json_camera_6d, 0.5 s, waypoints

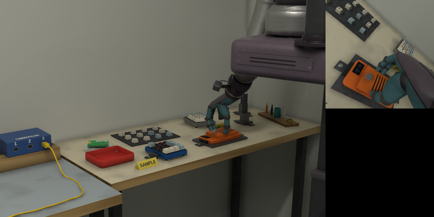R 193 71 1625, 3 98 19, -60 -13 79, 45, tips 14 15 124, 24 75 125, 6 75 125, -10 43 56, -22 42 51. Base. Camera 1311, 0 -97 -24
{"arm": {"position": [0.193, 0.071, 1.625], "rotation": [-0.797, 0.142, -0.588, -0.604, -0.131, 0.786], "gripper": 0.045, "thumb": [0.014, 0.015, 0.124], "index": [0.024, 0.075, 0.125], "middle": [0.006, 0.075, 0.125], "ring": [-0.010, 0.043, 0.056], "little": [-0.022, 0.042, 0.051]}, "base": [0.000, 0.000, 0.000]}

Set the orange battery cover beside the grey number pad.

{"arm": {"position": [0.194, 0.058, 1.620], "rotation": [-0.812, 0.137, -0.568, -0.583, -0.132, 0.802], "gripper": 0.051, "thumb": [0.015, 0.021, 0.125], "index": [0.024, 0.079, 0.125], "middle": [0.006, 0.079, 0.125], "ring": [-0.010, 0.040, 0.066], "little": [-0.021, 0.039, 0.059]}, "base": [0.000, 0.000, 0.000]}
